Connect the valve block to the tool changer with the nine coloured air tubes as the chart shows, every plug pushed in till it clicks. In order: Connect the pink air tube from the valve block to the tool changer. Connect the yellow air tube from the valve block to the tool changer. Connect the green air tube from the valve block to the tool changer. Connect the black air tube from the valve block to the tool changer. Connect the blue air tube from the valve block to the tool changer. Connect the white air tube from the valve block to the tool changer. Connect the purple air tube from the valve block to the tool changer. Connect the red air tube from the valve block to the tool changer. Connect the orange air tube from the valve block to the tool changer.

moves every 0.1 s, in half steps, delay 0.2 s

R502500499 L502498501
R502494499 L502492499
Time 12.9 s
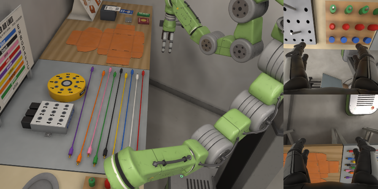C540 R548678574500600500494500400126t518426647i518574647m482574647r482426647e593641517 L498678326500600500506500600126t518574647i518426647m482426647r482574647e557642366

R502480501e498480501 L502480499e498482501
R502466501e498466501 L502464501e500468500
R502460501e498462501 L502460501e500462500
R504470499e500470500 L504468501e500468500
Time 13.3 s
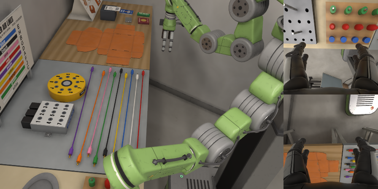C540 R548674574500600500494500400126t518426647i518574647m482574647r482426647e593637517 L497674326500600500506500600126t518574647i518426647m482426647r482574647e557639366

R502484499
hold
hold
hold
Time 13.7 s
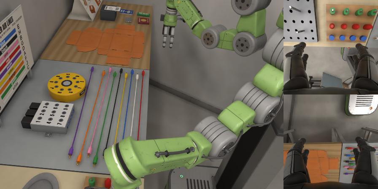C540 R549670574500600500494500400126t518426647i518574647m482574647r482426647e593633517 L498670326500600500506500600126t518574647i518426647m482426647r482574647e558635366

hold
R491500496507496502500t500503500i500498500m500498500r500502500 L502500499493508498500t500497500i500503500m500503500r500497500
R477502492515492502500t500508500i500492500m500492500r500508500e497512484 L502502499484520494500t500492500i500509500m500509500r500491500
R461504486526486503500t500512500i500488500m500488500r500512500 L499504498474530491500t500488500i500512500m500512500r500488500
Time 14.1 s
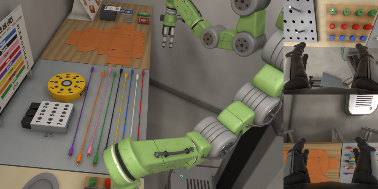C540 R547670574500600502495502400126t518427647i518573647m482573647r482427647e593634517 L498670326501600498508502600126t518573647i518427647m482427647r482573647e557635367

R451504481532482503500t500511500i500489500m500489500r500511500 L497506497468538489500t500489500i500511500m500511500r500489500
R449506475535480505500t500508500i500489500m500489500r500511500 L497504497465542487500t500492500i500511500m500511500r500489500
R451508475535480506500t500506500i500489500m500489500r500511500 L497502497465544485500t500494500i500511500m500511500r500489500
R457508475536480508500t500504500i500489500m500489500r500511500 L497498497465542485500t500495500i500511500m500511500r500489500
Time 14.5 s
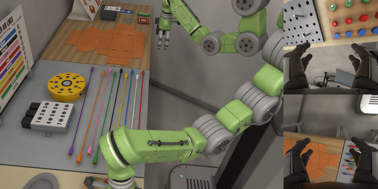C540 R537671570496597523507523403103t518440647i518560647m482560647r482440647e594641510 L497672324505597476535521591103t518560647i518441647m482441647r482559647e557639373

R462508476536480508500t500505500i500489500m500489500r500511500 L496496499465542485500t500495500i500511500m500511500r500489500
R464510477536480508500t500507500i500489500m500489500r500511500 L495494497464542483500t500493500i500511500m500511500r500489500
R467510480536480508500t500508500i500489500m500489500r500511500 L493492498466542483500t500492500i500511500m500511500r500489500
R470510482534478509500t500509500i500489500m500489500r500511500 L492490500466542483500t500491500i500512500m500512500r500488500
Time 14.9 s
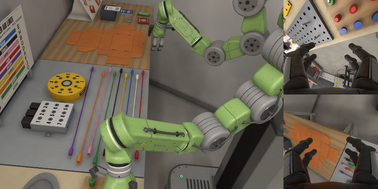C540 R528673566487588546518548414083t518447647i518546647m482546647r482454647e598648502 L496671323504587450564536568083t518553647i518454647m482454647r482546647e560644380

R471510486534478509500t500509500i500488500m500488500r500512500 L490490501463540481500t500491500i500512500m500512500r500488500
R474512489534478509500t500509500i500488500m500488500r500512500 L490488501463540481500t500491500i500512500m500512500r500488500
R475510493533478507500t500508500i500488500m500488500r500512500 L490486501465540481500t500492500i500512500m500512500r500488500
R478508496533476507500t500511500i500487500m500487500r500513500 L488486503465540479500t500489500i500513500m500513500r500487500
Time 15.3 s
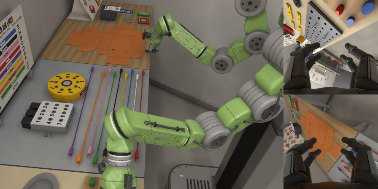C540 R521675563473572564527569433059t518458647i518533647m482533647r482467647e606653497 L493668322497571430585539535058t518542647i518468647m482467647r482532647e565649386

R479508498535476506500t500512499i500487499m500487499r500513499 L487486504463540480500t500488500i500513500m500513500r500487500
R479508500533476507500t500512500i500492500m500492500r500508500 L487484506463540480500t500488500i500506500m500506500r500494500
R480504502533476507500t500513500i500494500m500494500r500506500 L485484506463538480500t500487500i500506500m500506500r500494500
R482500501533474507500t500512500i500496500m500496500r500504500 L483482507463538480500t500487500
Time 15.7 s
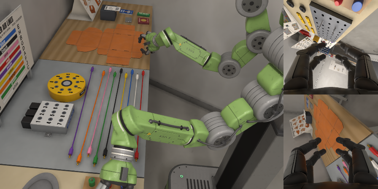C540 R515676563459554573533584457031t518472647i518519647m482519647r482481647e614657495 L489665322484552416596529499031t518528647i518481647m482481647r482519647e572653391

R482498501533472505500t500503499i500494498m500494498r500506498 L484482509463538480500t500493498i500513496m500513496r500487496
R482498501532472503500t500511495i500481492m500481492r500519492 L482482511461536480500t500498500i500502500m500502500r500498500
R481496499532474503500t500504500i500499500m500499500r500501500 L483482513461536480500t500496499i500504499m500504499r500496499
R480494495531472506500t500509498i500492497m500492497r500508497 L482482516460536478500t500498500i500496501m500496501r500504501
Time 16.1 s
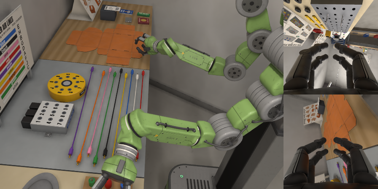C540 R510675563443535574536592485013t518482645i518511645m482511645r482489645e619658493 L485660324466532411594509468012t518517646i518489645m482489645r482511645e580657393

R480494489530470504500t500513495i500486493m500484492r500516492 L480482518458534479500
R481496485530470504500t500498501i500507502m500506502r500494502 L479482521458534479500
R480496481528470502500t500494503 L479482523459534481500t500500501
R481494478528470502500 L479482527457534481500
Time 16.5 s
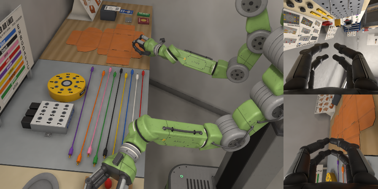C540 R505674560427517566534593513000t518491643i518504642m482506643r482494643e622659491 L479656328448514416582481446013t518515646i518486646m482486646r482514646e587659394

R484492473528468502500 L478482533457534481500
R485494469528468502500i500502501 L480484537457534481500
R488496466526468503500 L481484541456532484500
R489494464526468503500 L482486547456532484500
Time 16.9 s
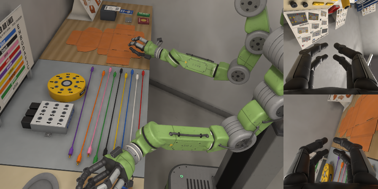C540 R500672554414505551527588538014t518485646i518515646m482514646r482486646e623660490 L474652335430498429563452439014t518515647i518485646m482485646r482515646e593660395

R493494462526468503500 L481486549456534484500
R495496462528468502500 L484488553454534486500
R497498459528466502500 L485490556454532486500
R500498458526466503500 L488494560454532486500
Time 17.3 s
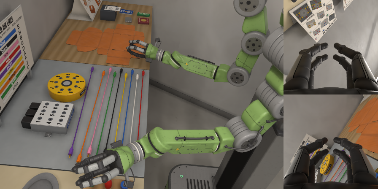C540 R498671546405495530515579560014t518485647i518515647m482514646r482485646e623662488 L469650346414488450541426447014t518515647i518485646m482485646r482515646e597661396

R502498458526468503500 L491496561454534486500
R505500459528468502500 L495502562454534486500
R509500460528468502500 L498504563455532488500
R510500464527468500500 L502506564455532488500
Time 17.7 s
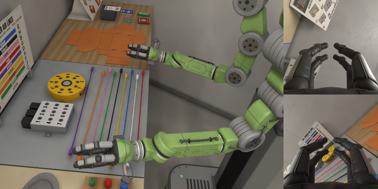C540 R498671536401490505497565576014t518485647i518515647m482514646r482485646e621662488 L466649360404485476522408468014t518515647i518485646m482485646r482515646e600661396

R511500466527468500500 L504508563455534488500
R512502469529468500500 L508512562455534488500
R513502473529470498500 L509514560454534491500
R512500478529470498500 L512518557454534491500
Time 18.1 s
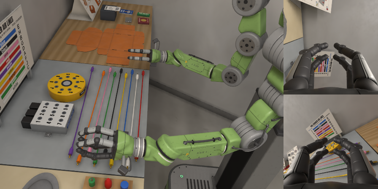C540 R500672527402492480479549585014t518485647i518515647m482514646r482485646e618663489 L466652375400491504509400497014t518515647i518485646m482485646r482515646e602661397

R513502480529470498500 L516520554454534491500
R512502484530470495500 L519520551454534492500
R513502488529470494500 L520520548455534494500
R512500492529472494500 L523520543455534494500
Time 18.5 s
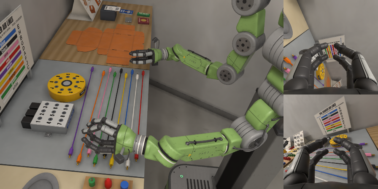C540 R503673522409500459461531587014t518485647i518515647m482514646r482485646e613663493 L469657388404504529505404529014t518515647i518485646m482485646r482515646e601661397

R510500493531472491500 L524522541455534494500
R508500493531472491500 L527522536455536494500
R509502495530474489500 L526524532453536497500
R509504495532474489500 L527524528456536498500
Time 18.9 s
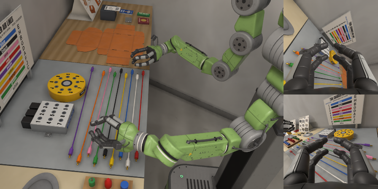C540 R505674520419516444445515582014t518485647i518515647m482514646r482485646e608663499 L475663397414520547512419557014t518515647i518485646m482485646r482515646e599660396

R507504496532474489500 L527524528456538498500
R505504494532476487500 L528524523455538496500
R505506494532476487500 L527524521458538498500
R505508494532476487500 L528522517458540498500
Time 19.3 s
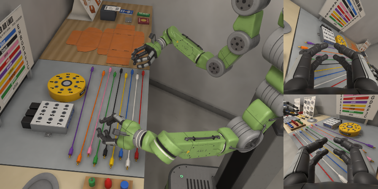C540 R507676519432537436432502573014t518485647i518515647m482514646r482485646e602661504 L481670403429540558529441575014t518515647i518485646m482485646r482515646e596659394

R505510494531478485500 L527524515458540498500
R504510493533478484500 L527524513458540500500
R504512493532478487500 L526524511460540499500
R502512491532478487500e485492506 L526524509460542497500e467498495
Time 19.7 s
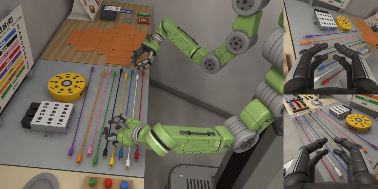C540 R508679518448558437420494560014t518485647i518515647m482514646r482485646e597659507 L487676407447559561551465578014t518515647i518485646m482485646r482515646e591658393

R502512491533480486500 L525522507460542497500
R502514491533480484500 L524520503462542497500
R502512491533478486500 L524520503462542497500
R501514489533478486500 L524520503462542497500
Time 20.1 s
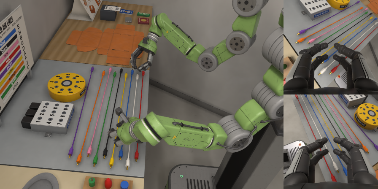C540 R508683516464576447411490545014t518485647i518515647m482514646r482485646e592657508 L492682408466577554573486566014t518515647i518485646m482485646r482515646e585657393

R500512487533480486500 L521518502462542497500
R500512487533480486500 L520516498463542496500
R502512487534480488500 L522516498463544496500
R502510487534480488500 L522512496463544494500
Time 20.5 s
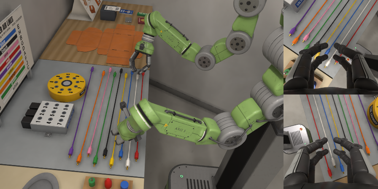C540 R509686515479591463405490528014t518485647i518515647m482514646r482485646e587655507 L497686408482591539590500543014t518515647i518485646m482485646r482515646e581655394

R504510486534480488500 L520510496463544494500
R504510486534482488500 L517508495463544494500
R506508486532482489500 L517506495465542494500
R505506488526486490500 L515502494471534494500
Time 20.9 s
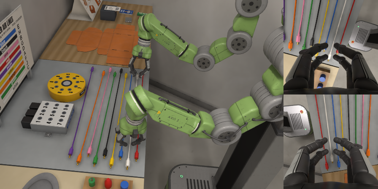C540 R509689513492599485401494512014t518485647i518515647m482514646r482485646e584655503 L502689407495599516599503510014t518515647i518485646m482485646r482515646e578654397

R505504490521490492500 L511500495480524495500e495488510
R505502494512494497500 L506500498489512497500e497488505
hold
hold
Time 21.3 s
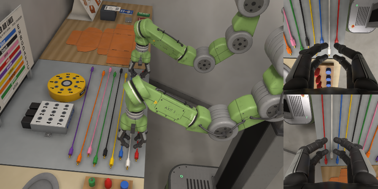C540 R510690511498600500400498503014t518485647i518515647m482514646r482485646e583654500 L504690405500600501600500491014t518515647i518485646m482485646r482515646e577652400

hold
R502498499 L502498499
hold
B506498500
B516494500
B527490500
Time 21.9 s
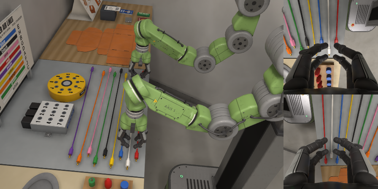C540 R510690511497600500400497503014t518485647i518515647m482514646r482485646e583654500 L503690405500600500600500491014t518515647i518485646m482485646r482515646e576651400

B537486500
B545483499
B549482499
B549482500
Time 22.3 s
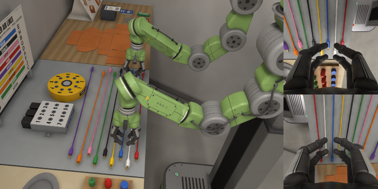C540 R499690516497600500400497503014t518485647i518515647m482514646r482485646e568654507 L492689410500600501600500491014t518515647i518485646m482485646r482515646e562651406

B547482500
L510496497 B543484500
B535487500
B526491500
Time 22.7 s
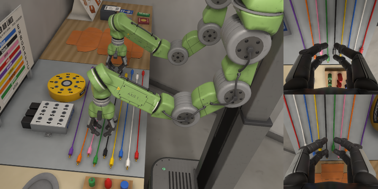C540 R477691526498600500400498503014t518485647i518515647m482514646r482485646e549654516 L471690420501600500600500491014t518515647i518485646m482485646r482515646e542652415

B515495500
hold
hold
hold
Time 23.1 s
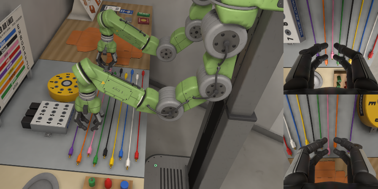C540 R468691530498600500400498503014t518485647i518515647m482514646r482485646e542654519 L461690425501600500600499491014t518515647i518485646m482485646r482515646e536652418

hold
hold
hold
hold
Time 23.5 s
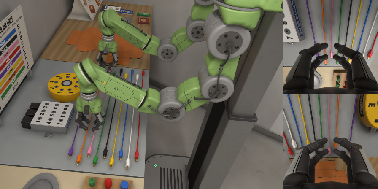C540 R469690529497600500400497503014t518485647i518515647m482514646r482485646e542654518 L463689424500600500600500491014t518515647i518485646m482485646r482515646e535651418

hold
hold
E501500
R502498499 L502498499 E514499
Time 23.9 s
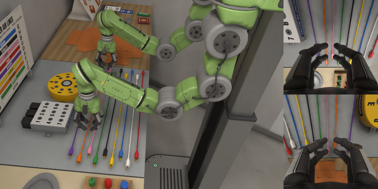C540 R468691530498600500400498503014t518485647i518515647m482514646r482485646e542654519 L462690424500600500600500491014t518515647i518485646m482485646r482515646e535652418

E534497
E550495
E549496
hold
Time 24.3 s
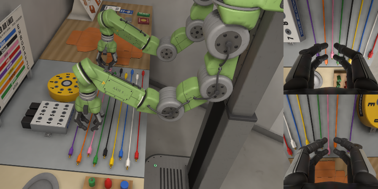C540 R469690530498600500400498503014t518485647i518515647m482514646r482485646e542654519 L462690424500600500600500491014t518515647i518485646m482485646r482515646e535651418

hold
hold
hold
hold
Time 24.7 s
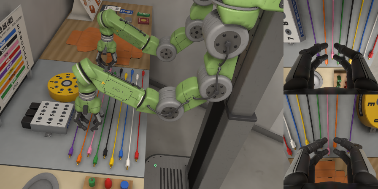C540 R469690530498600500400498503014t518485647i518515647m482514646r482485646e542654519 L462690424500600500600500491014t518515647i518485646m482485646r482515646e535651418

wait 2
R510516501500502498500 L508518503500498500500
R516534503 L514538505
R514542503500502498500 L512548503500496500500
R508538501500502498500 L508542501
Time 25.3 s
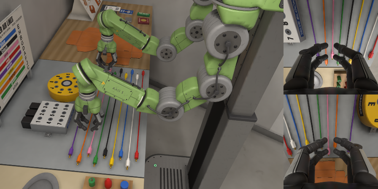C540 R470693530499600500400499504014t518485647i518515647m482514646r482485646e543656518 L463693424500600500600500492014t518515647i518485646m482485646r482515646e537653418

R504526502 L504528502
R502512500 L502514500
hold
hold
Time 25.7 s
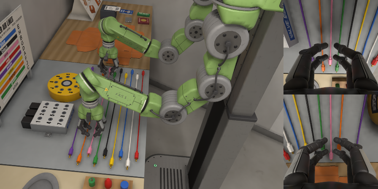C540 R471700530500600500400500505014t518485647i518515647m482514646r482485646e545657518 L464700425501600500600499494014t518515647i518485646m482485646r482515646e539656418

L502498500
hold
hold
hold
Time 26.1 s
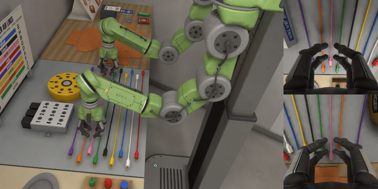C540 R471700530500600500400500505014t518485647i518515647m482514646r482485646e545657518 L464701425500600500600500494014t518515647i518485646m482485646r482515646e539656418

L502498500
hold
L504498500
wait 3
R503520512 L501520488
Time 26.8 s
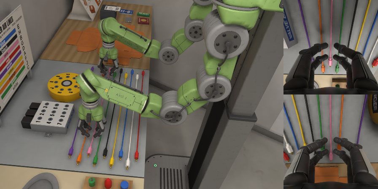C540 R471700530500600500400500505014t518485647i518515647m482514646r482485646e545657518 L464701425500600500600500494014t518515647i518485646m482485646r482515646e539656418

R503540522500502498500 L503540478498498502500
R503542516 L503542484
R502530506t500503500i500497500m500498500r500502500 L502532494t500496499i500502500m500502500r500498500
R504520500t500505500i500495500m500496500r500504500 L502518498t500494499i500504500m500504500r500496500
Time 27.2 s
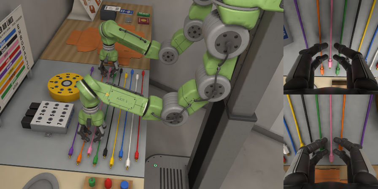C540 R471707533501600499400501506014t518485647i518515647m482514646r482485646e545658519 L464707422500600500600500494014t518515647i518485646m482485646r482515646e540658417

R504512500t500505500i500495500m500496500r500504500 L504510498500500500500t500495500
Rt500505500i500495500m500496500r500504500 L502510500t500496500i500504500m500504500r500496500
Rt500505500i500495500m500496500r500504500 Lt500496500i500504500m500504500r500496500
Rt500505500i500495500m500496500r500504500 L500510500i500504500m500504500r500496500
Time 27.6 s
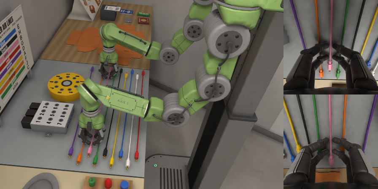C540 R471708533500600500400500506005t518490647i518511646m482511646r482489646e545659519 L464708422499600500600501494005t519510646i518489646m482489646r482511646e540658417

Rt500505500i500495500m500496500r500504500 Lt500496500i500504500m500504500r500496500
Rt500505500i500495500m500495500r500505500 Lt500496500i500504500m500504500r500496500
Rt500506500i500494500m500494500r500506500 Lt500495500i500505500m500505500r500495500
Rt500507499i500493499m500494499r500506499 Lt500495500i500505500m500506500r500494500
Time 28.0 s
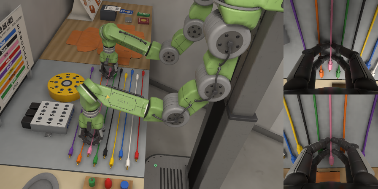C540 R471708533500600500400500506000t518493648i518508647m482509647r482491647e545659519 L464708422499600500600501494000t518508647i518491647m482491647r482509647e540658417

R502510498i500492499m500492499r500508499 Lt500494499i500506499
R502504498t500508496i500490496m500491496r500509496 L502504500t500493499i500507499m500508499r500493499
R502494498t500516492i500480490m500480490r500520490 L502496500t500494498i500508497m500508497r500492497
R502478498t500523487i500470482m500470482r500530482 L502478500t500486493i500519490m500519490r500481490
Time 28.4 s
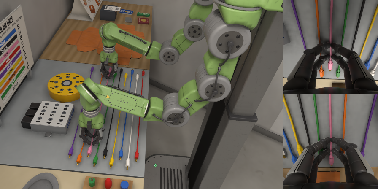C540 R471708533500600500400500506000t518494649i518508649m482509649r482492649e545659519 L464708422499600500600501494000t518506648i518492648m482491648r482509648e540658417

R502462498t500525486i500468480m500468480r500532480 L504464500t500479488i500529483m500530483r500470483
R504468500r500532481 L506470500t500477486i500533480m500533480r500467480
Rm500468481 Lt500477487i500532481r500468481
hold
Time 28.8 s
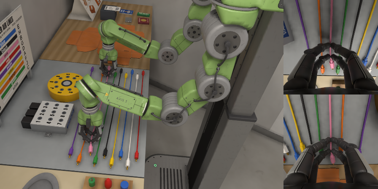C540 R471703533500600500400501506000t518495648i518507648m482508648r482493648e545658519 L464703422500600500600500494000t518505648i518493648m482493648r482508648e540657417

hold
Rt500522487
hold
hold
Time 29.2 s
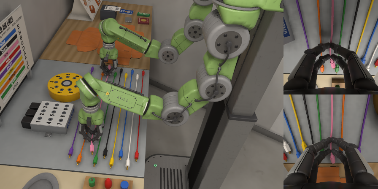C540 R471703533501600500400501506000t518497647i518506648m482508648r482493648e545658519 L464703422500600500600500494000t518504647i518493648m482493648r482508648e540656417

hold
R502486500494508504500 L500484500508496505500
R498476502487516509500 L496468498517490509500
R494466502481522511500 L492458499523486513500
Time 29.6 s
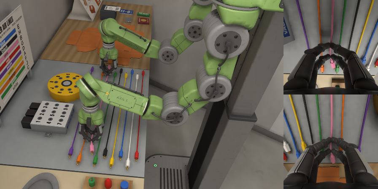C540 R471702533500600498400500508000t518497647i518507648m482508648r482493648e545657519 L464702422499600502600502495000t518504647i518493648m482493648r482508648e540656417

R494462502479524513500 L490454499525484514500
R492462501479526515500 L484454503527484516500
R488464499477526516500 L479458509527484516500
R484466497477526516500 L475464516527484516500
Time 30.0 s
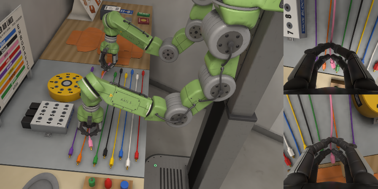C540 R469694533488598485404493525000t518497647i518507648m482508648r482493648e547656521 L461692423487597519599512508000t518504647i518493648m482493648r482508648e542656415

R478468493477526516500 L471470520527484516500
R473472492477524518500 L467476524529484516500
R471476490477524518500 L468478526529484516500
R471478488477524518500 L468480526527484516500
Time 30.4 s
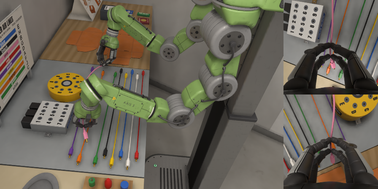C540 R464687532473592472411488545000t518497647i518507648m482508648r482493648e548656523 L454686427473589536595520523000t518503647i518493648m482493648r482507648e543656414

R469480486477522520500 L468482528527484516500
R467482486477522521500 L466484528527484516500
R463482484477522521500 L466486528527484516500
R463484484475520522500 L466486528527484516500
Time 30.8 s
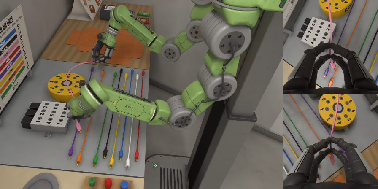C540 R456683529456582463422486561000t518497647i518507648m482508648r482493648e550657522 L446682434459577548589524538000t518503647i518493648m482493648r482507648e545657413

R461484482475518522500 L466486530529482518500
R461484482475516522500 L466486530529482518500
R461482482473516524500 L468486530527484516500
R459484483471514524500 L466488530527484516500
